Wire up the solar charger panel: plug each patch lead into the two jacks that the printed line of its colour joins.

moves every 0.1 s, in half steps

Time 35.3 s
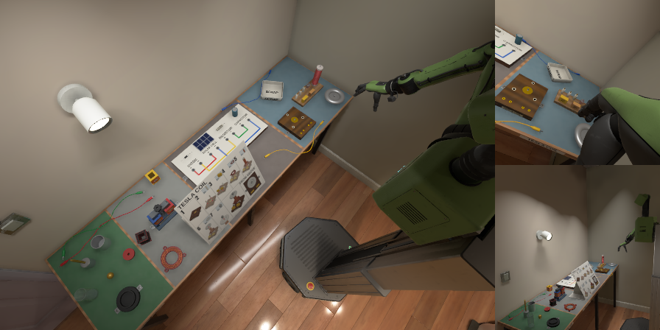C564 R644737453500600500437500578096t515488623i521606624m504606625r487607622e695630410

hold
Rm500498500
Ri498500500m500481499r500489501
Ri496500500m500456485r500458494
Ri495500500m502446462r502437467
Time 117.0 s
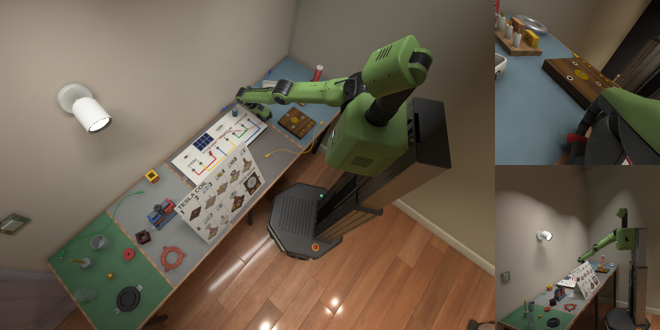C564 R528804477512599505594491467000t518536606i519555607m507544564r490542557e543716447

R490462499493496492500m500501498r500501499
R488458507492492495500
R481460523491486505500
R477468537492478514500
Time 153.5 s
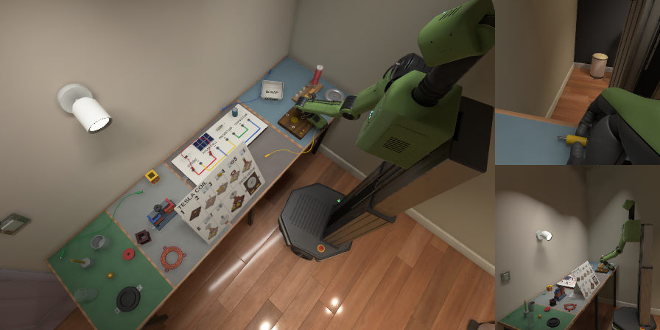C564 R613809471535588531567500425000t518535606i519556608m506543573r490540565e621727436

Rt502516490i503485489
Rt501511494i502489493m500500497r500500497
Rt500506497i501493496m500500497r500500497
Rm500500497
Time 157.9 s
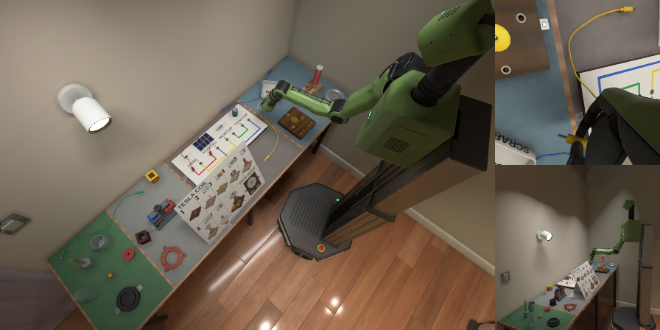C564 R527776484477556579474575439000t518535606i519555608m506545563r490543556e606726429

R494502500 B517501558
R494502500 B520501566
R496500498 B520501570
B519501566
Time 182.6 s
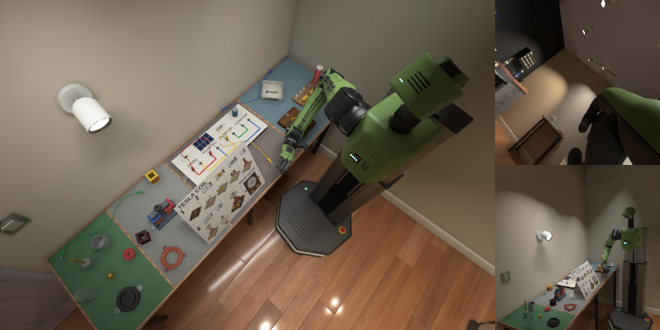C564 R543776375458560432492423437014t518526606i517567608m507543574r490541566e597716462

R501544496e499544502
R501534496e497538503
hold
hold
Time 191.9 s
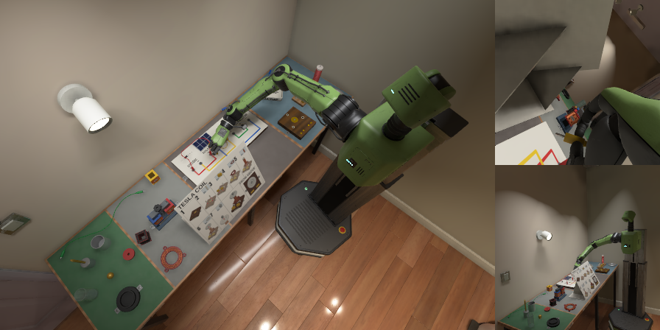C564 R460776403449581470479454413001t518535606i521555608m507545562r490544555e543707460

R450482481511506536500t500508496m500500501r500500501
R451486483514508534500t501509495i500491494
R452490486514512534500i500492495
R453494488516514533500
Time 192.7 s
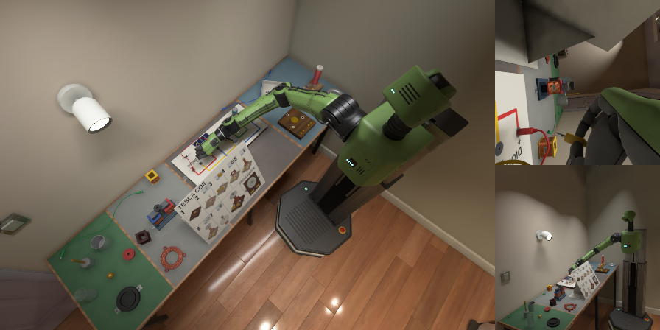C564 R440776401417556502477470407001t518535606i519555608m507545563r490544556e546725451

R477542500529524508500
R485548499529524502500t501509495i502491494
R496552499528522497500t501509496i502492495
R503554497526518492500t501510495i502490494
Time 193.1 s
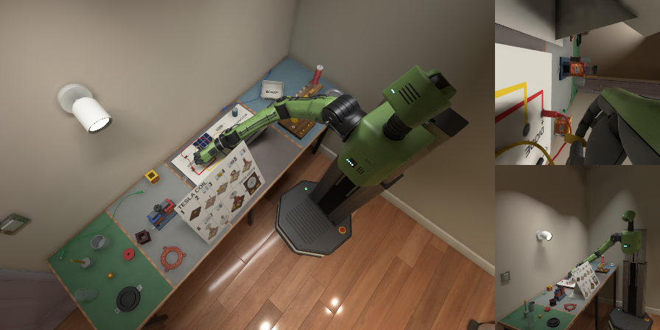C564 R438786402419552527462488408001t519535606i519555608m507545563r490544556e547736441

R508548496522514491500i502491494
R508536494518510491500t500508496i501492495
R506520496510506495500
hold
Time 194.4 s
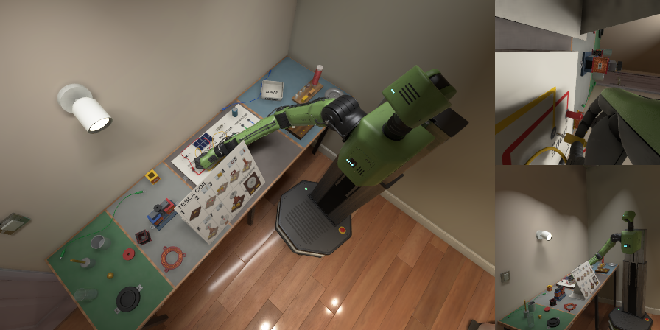C564 R438794401424553538455500411001t518535606i519555608m507545563r490544556e548743433

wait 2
R499500502
hold
R500502500
R500504500
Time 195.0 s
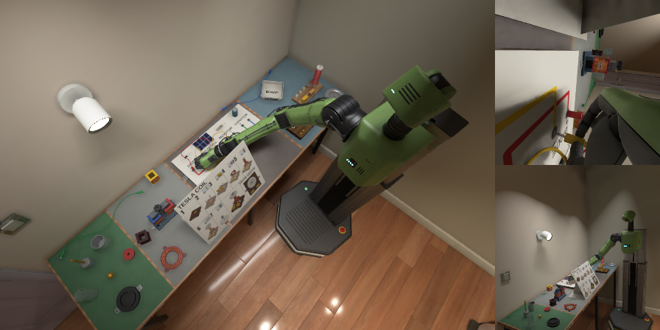C564 R438794401424553538455500411001t518535606i519555608m507545563r490544556e548743433

R500506500
R500506500
hold
hold
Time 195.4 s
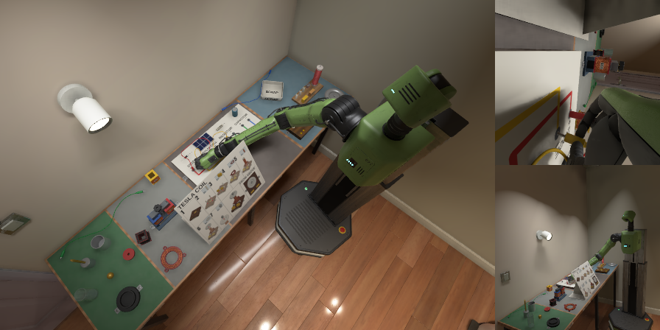C564 R438795401424553538455500411000t518535606i519555608m507545563r490544556e548743432

hold
R503500499
R505500498500498500500
R507502498
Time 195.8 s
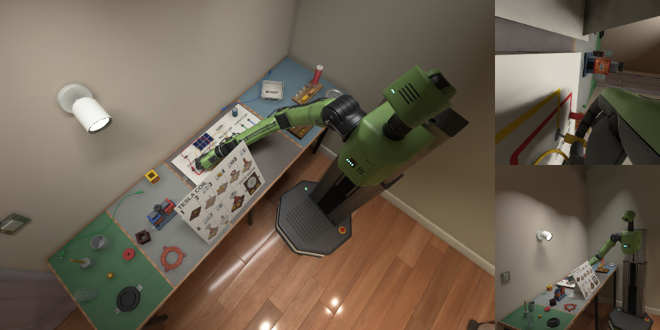C564 R439795401424553537456500410001t518535606i519555608m507545563r490544556e548743432

R507502498500498500500
hold
R503502499t501512494i503488493
Rt501514492i503486491
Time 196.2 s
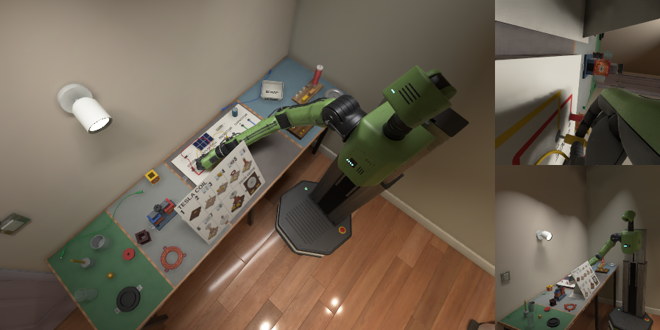C564 R440795401424553537457500410000t518535606i518555608m507545563r490544556e549743433

Rt502516491i504484490
Rt502518489i504483488
Rt503521487i505480486
R502504501
R502506501
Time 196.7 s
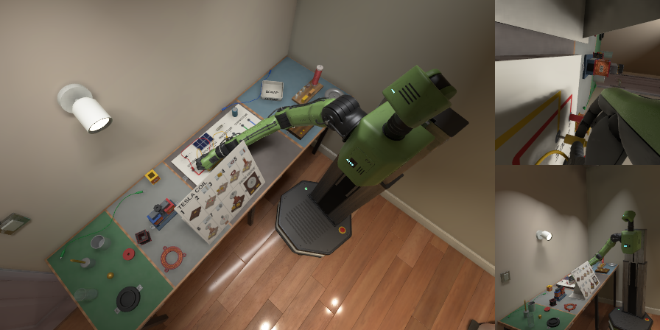C564 R440795401424553537457500410000t518535606i519555609m507545563r490544556e549743433

R501508503t503521487i505480485
R501508503
hold
hold
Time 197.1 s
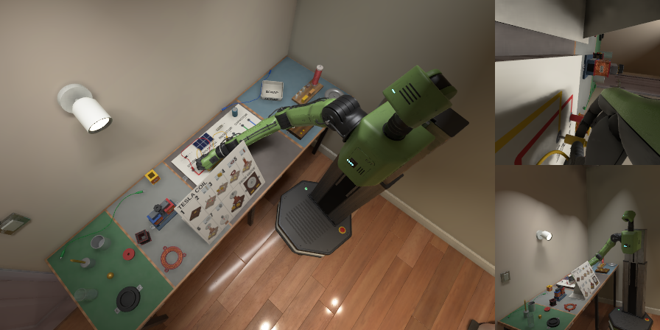C564 R440796401423553537457500410000t518535606i518555609m507545563r490544556e549743433

R500504500t502519488i504482487m500499501r500499501
R500502500t501510495i502491493m500499505r500498504
Rt500500499i500503498m499501507r500497507
R499500502t500495500i499508499m499499509r500499505
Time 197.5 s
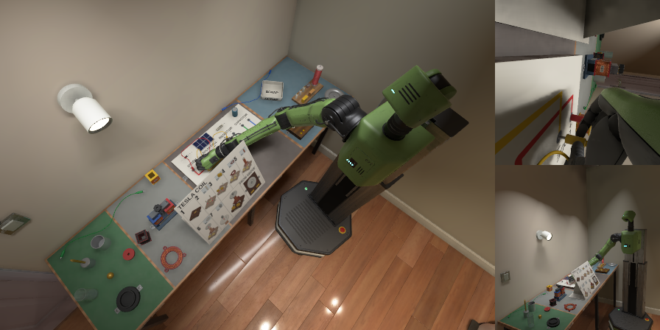C564 R440796401424553537457500410001t517535606i518558607m506545569r490541561e549744433

R499494502t500494501i499508500r500499506
R497488501t500495501i499506500m500499504
R497486501t500499500i500501500
R497486501500502500500
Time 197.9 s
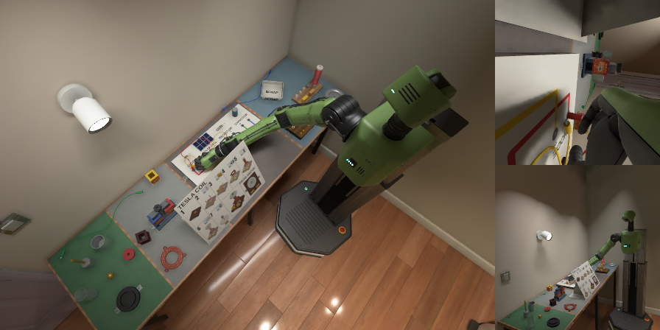C564 R439794401424553537456500410009t517530607i518564608m506543574r490540566e549743434

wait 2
R500500500
hold
R499496502t500496500i499503500
R490484511497502501500
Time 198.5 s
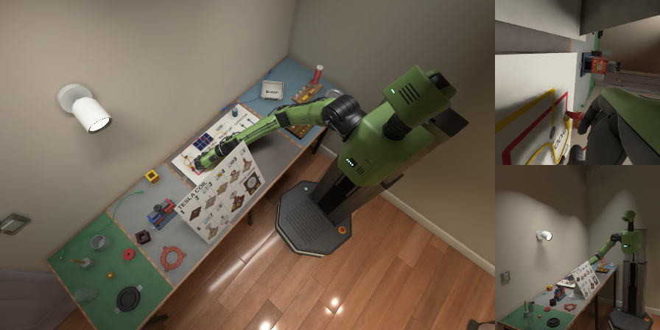C564 R439793401424553538456500410009t517530606i518565608m506543574r490540566e548742434

R479470524492504504500
R468452538488506504500i500501500
R462440544485510506500
R458426549480512504500
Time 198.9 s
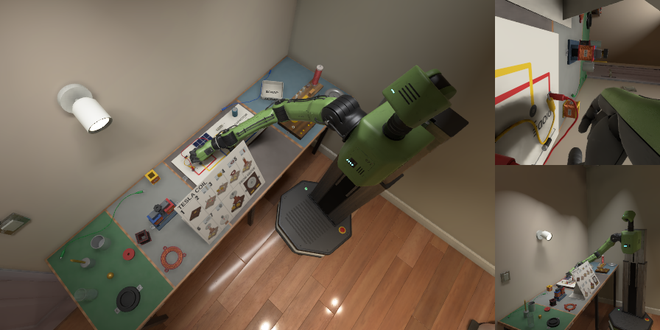C564 R433784408424554537452492413013t517527606i517567608m506544574r490540566e545736439

R460424548474514502500
R469430542470516500500
R480444533467516497500
R489458526466516495500
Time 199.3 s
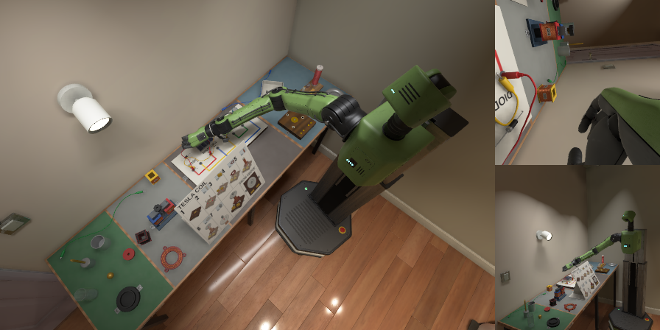C564 R427770417428561533443475422014t517527606i517567608m506544574r490540566e540725447

R496468518467516493500
R500478513467518491500
R504482508467518491500
R507488504465518490500
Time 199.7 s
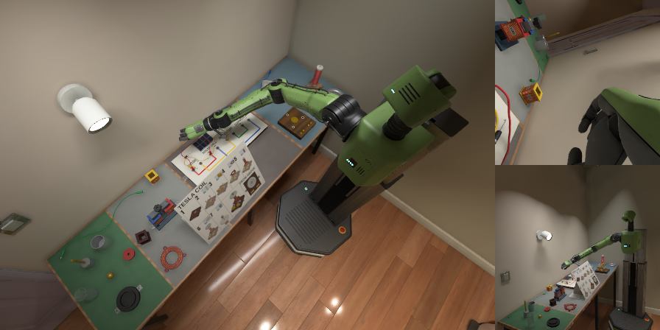C564 R427766420436573525432462437014t517527606i517567608m506544574r490540566e539718451

R509490503465518490500
R509492503468518489500
R512492502468518489500
R511492499467518491500
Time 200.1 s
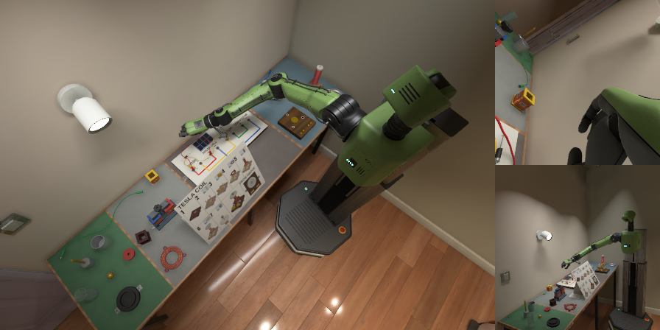C564 R430764420444582514422455457014t517527606i517567608m506544574r490540566e538712454

R511494499467520491500
R511496499469522491500
R511496499469522491500
R510498501469522491500
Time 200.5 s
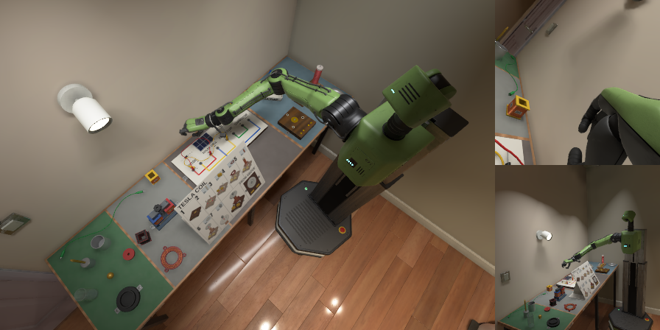C564 R432763420451587503414453480014t517527606i517567608m506544574r490540566e538708456

R512498502469522491500
R512502502469524491500
R512504502470524494500
R516510503470524494500
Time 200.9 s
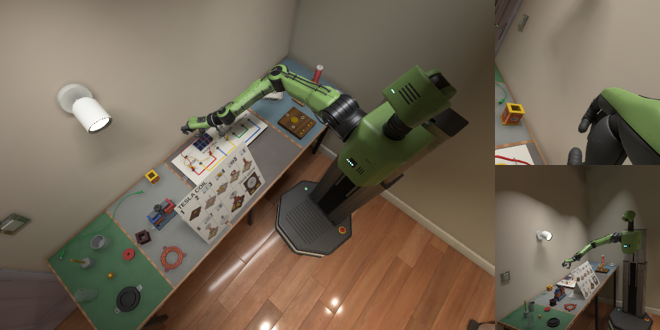C564 R434764419455589491411455505014t517527606i517567608m506544574r490540566e538705457

R520514505473526493500
R524522504473526493500
R528530503473526493500
R533538503473528493500
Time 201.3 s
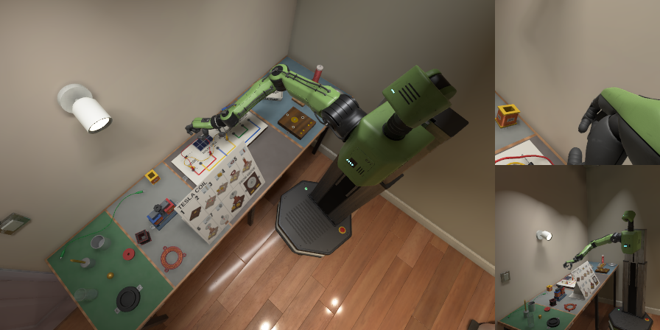C564 R439768420457588481412464530014t517527606i517567608m506544574r490540566e539706458

R539542503474528491500
R546548503476528490500
R552554503476528490500
R559558499476530490500
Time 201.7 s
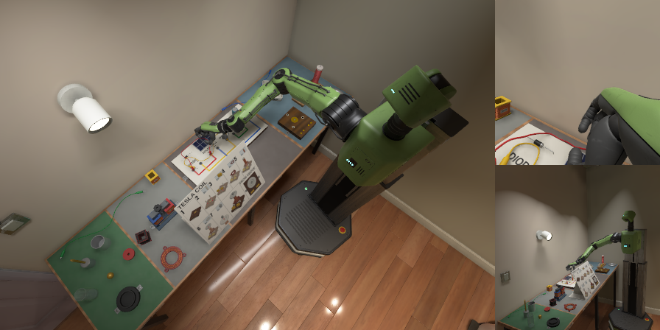C564 R448778420458587474418477553014t517527606i517567608m506544574r490540566e544712458

R562560498479530488500
R565558497480528489500
R563556496483526488500
R556546496486522491500
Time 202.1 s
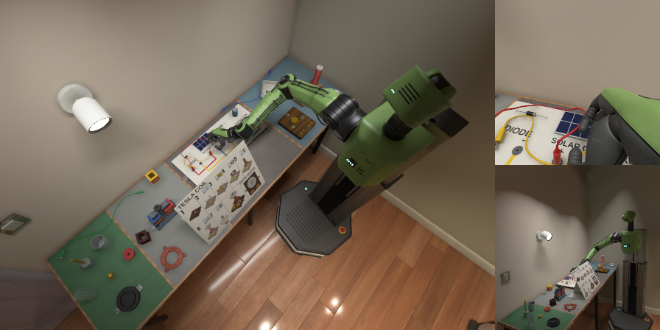C564 R461790420459586469430492571014t517527606i517567608m506544574r490540566e551720457

R546536495490516492500
R527520496493510496500
hold
hold
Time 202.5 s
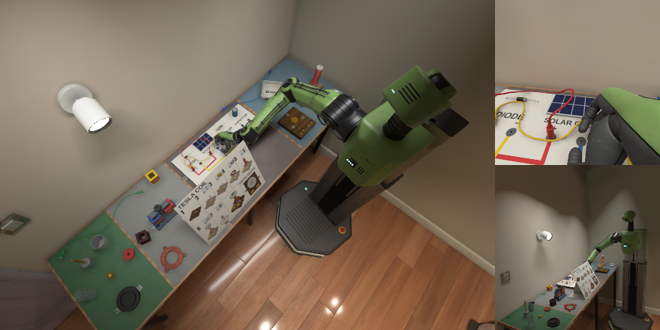C564 R467794419460586468436499577014t517527606i517567608m506544574r490540566e555723457

hold
R492504499
R485508499
R480510497
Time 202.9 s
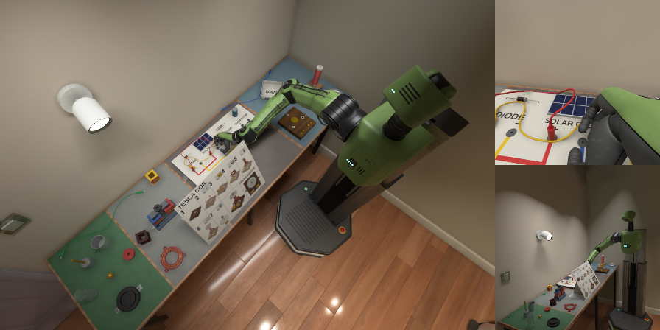C564 R465795419460586468436498577014t517527606i517567608m506544574r490540566e555725456

R479512495500502500500
R479512495
R479514493
R481514494
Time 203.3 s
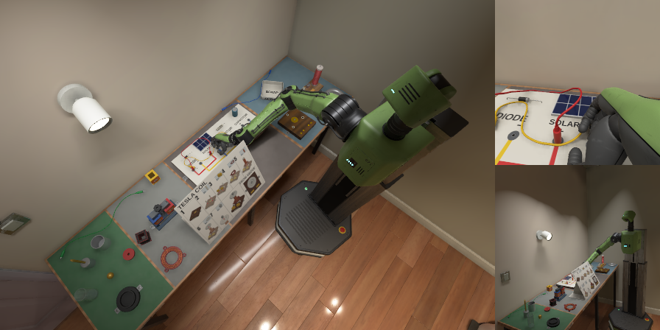C564 R461798418459586468437498577014t517527606i517567608m506544574r490540566e555731451

R485516495
R491516497
R492514497500500500500
R494512498
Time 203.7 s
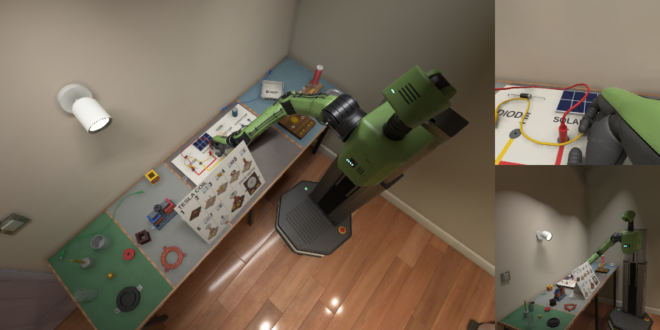C564 R459801417460586468437499577014t517527606i517567608m506544574r490540566e554735447

R496510499500500500500
hold
hold
Rt500504500i500497501
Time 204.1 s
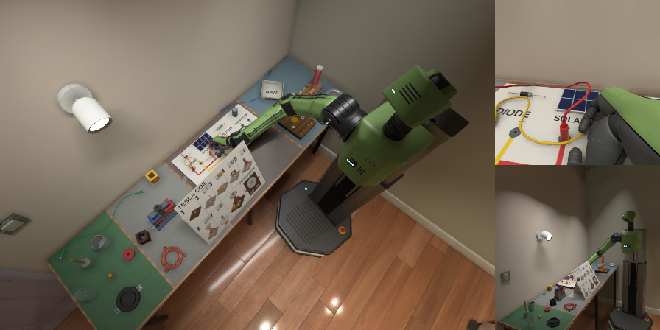C564 R458803417460586468437499577013t517527606i518567607m506544574r490540566e554736446

Rt500505500i500496501
Ri500496501
Ri500495500
R501504498t500502500i500501500
hold
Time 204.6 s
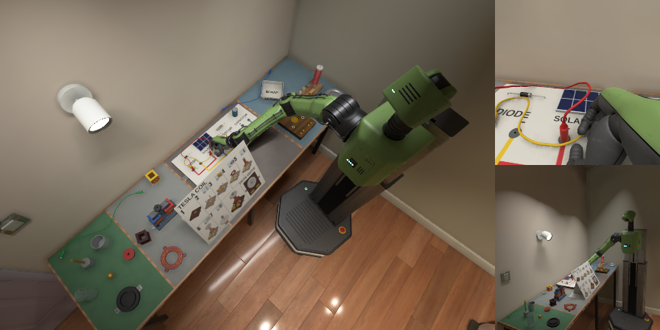C564 R458803417460586468437499577006t517532606i518564607m506543574r490540566e554736446

Rt500502500i500502500
Rt500502500
Rt500502500
Rt500502500
Rt500502500
hold
Rt500499500
Rt500501498i500496499m500500499r500500499
Rt500499500i500498501m500500501r500500501
R501502498500500500500t500502500i500496501m500500501
R501502498m500500501
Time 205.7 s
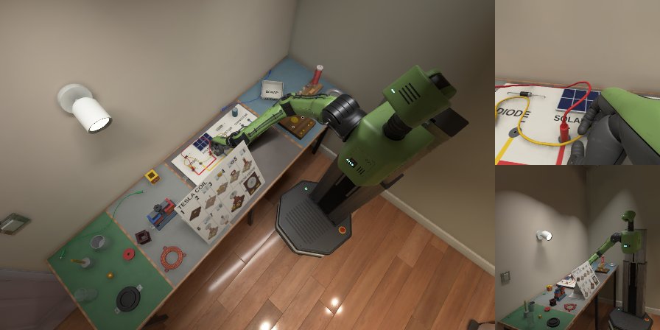C564 R458803417460586468437499577001t517537606i518562607m506543574r490540567e554736446

Ri500496501
Ri500500501r500500499
Rt500501500i500501500
hold
Rt500501500
Rt500502500
hold
Rt500502500
Rt500502500
Rt500503500
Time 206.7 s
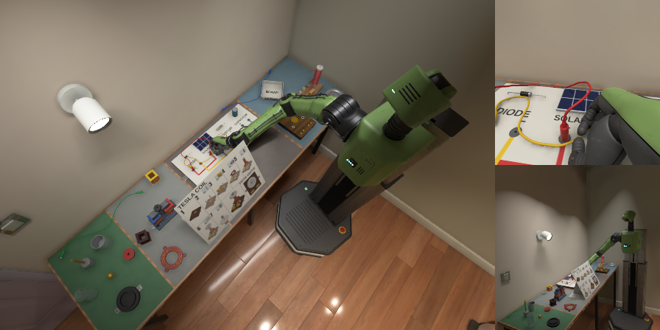C564 R458803417460586468437499577000t518541606i518562607m506543574r490540566e554736446

hold
Rt500502500
Rt500503500
hold
Rt500503500
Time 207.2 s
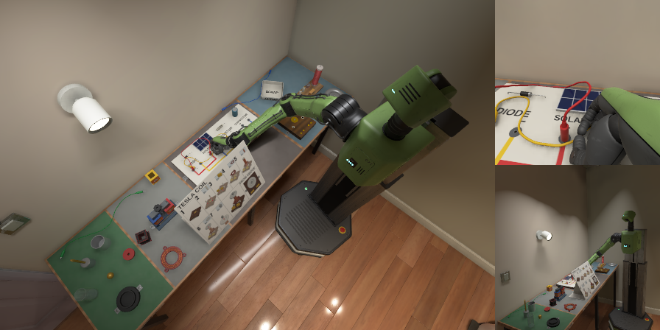C564 R458803417460586468437499577000t518545606i518562607m506543574r490540566e554736446

Rt501503497i501496499m500500499
Rt502510492i502488495m500500497r500500497
Rt500501501i500496501m500501500r500500501
Ri500497502m500500501r500500501
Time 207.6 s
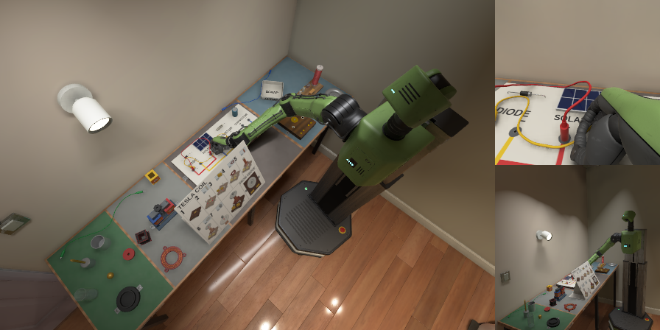C564 R458803417460586468437500577000t518548604i519558606m506543572r490540564e554736446

Ri500497502m500500502
Ri500495501
hold
R498502499t501505496i501495497
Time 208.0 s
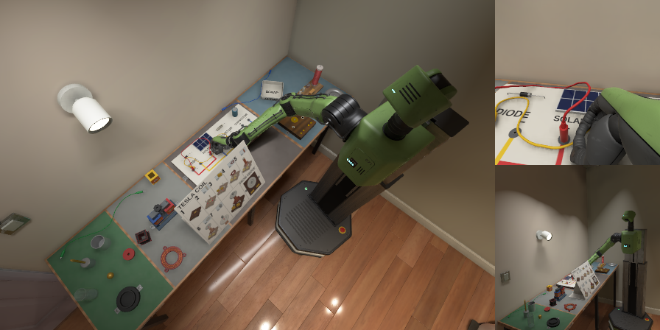C564 R458802417460586468437499577000t518546607i518557609m506543574r490540566e554736446

Rt502514491i503488492m500500497r500500497
Rt504520485i504482487
Rt504520484i504481487m500500497r500500497
Rm500500497r500500497
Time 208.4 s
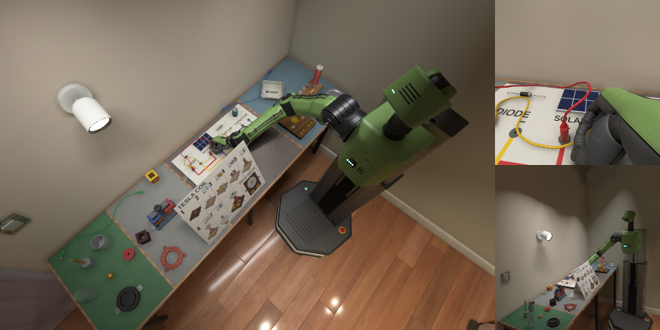C564 R458803417460586468437499577000t518548606i519557607m506543571r490540562e554736446

R500500500t504519485i504481488
Rt503516487i503484490
Rt501503495i501493495m500500502r500500502
Rt500489500i500503499r500500505
Rt500485501i499506501m500500502r500500505
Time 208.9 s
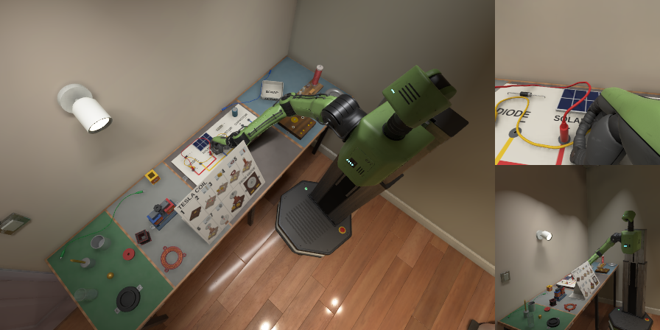C564 R458803417460586468437499577000t518546606i519556606m506543570r490540562e554736446

Rm500500502
Rm500500502
Rt500497500i500503501m500500502
Rm500500502
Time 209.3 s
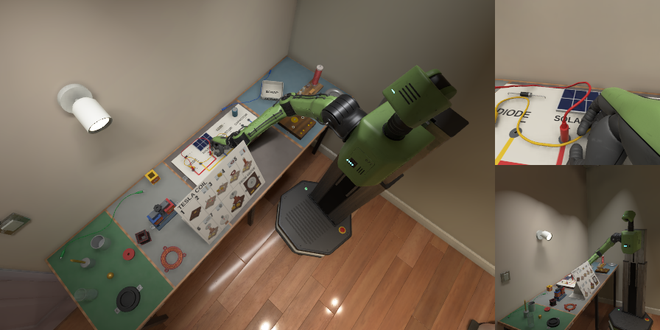C564 R458802417460586468437499577006t518531607i518562607m507543573r490540566e554736446

hold
Ri499502501
R501502498
R501504498
R501506498
R501508498
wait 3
R502508501
hold
Ri499500502
hold
hold
R503510499
Ri499500502
hold
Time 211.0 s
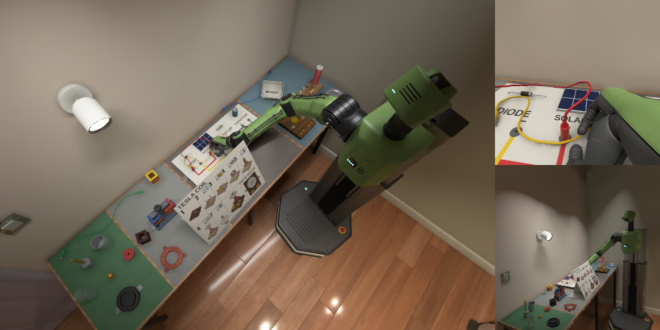C564 R458803417460586468436499577007t518531607i518563608m507543574r490540566e554736446

hold
Rt500505500i500500501
hold
Ri500500501
R501510498i500500501
Rt500501500
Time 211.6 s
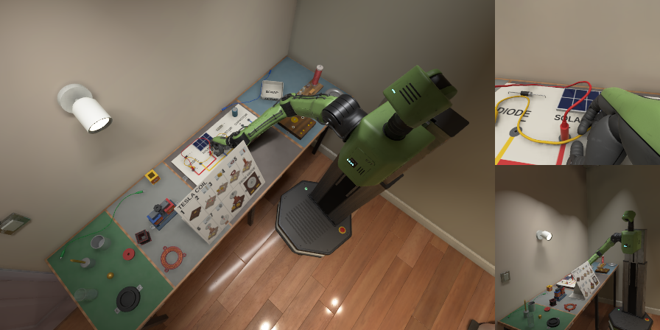C564 R458803417460586468436499577002t518536607i518563607m507543574r490540566e554736446

Rt500498500
Rt500501498i500495499m500500499r500500499
Rt501509494i502489495m500500497r500500497
Rt502516490i503483491m500500497
Rt502516490i503485492m500500497r500500497
